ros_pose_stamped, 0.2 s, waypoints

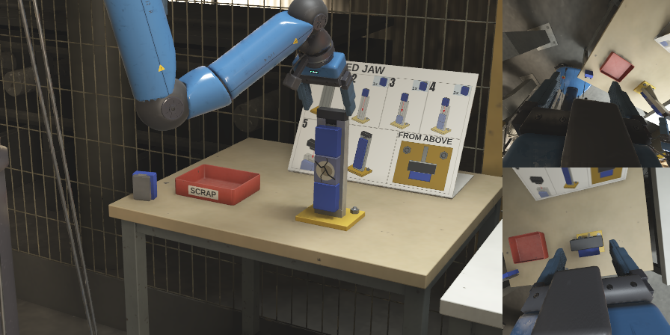R 403 -549 1057, 47 -16 -87, -33 -94 0, 84. L 631 -88 1179, 0 0 -100, 0 -100 0, 94. Base. Camera -1260 -673 1460, 94 16 -31, 17 -99 0
right_pose: {position: {x: 0.4028, y: -0.5487, z: 1.0573}, orientation: {x: 0.952, y: -0.163, z: 0.254, w: 0.042}}
right_gripper: {position: 0.0840}
left_pose: {position: {x: 0.6315, y: -0.0877, z: 1.1794}, orientation: {x: -1.000, y: 0.000, z: 0.000, w: 0.000}}
left_gripper: {position: 0.0940}
base: {forward: 0.0000, left: 0.0000, turn_left: 0.000}

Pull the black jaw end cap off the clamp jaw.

right_pose: {position: {x: 0.4170, y: -0.5544, z: 1.0488}, orientation: {x: 0.952, y: -0.163, z: 0.255, w: 0.042}}
left_pose: {position: {x: 0.6316, y: -0.0873, z: 1.1793}, orientation: {x: -1.000, y: 0.000, z: 0.000, w: 0.000}}
base: {forward: 0.0000, left: -0.0002, turn_left: 0.000}
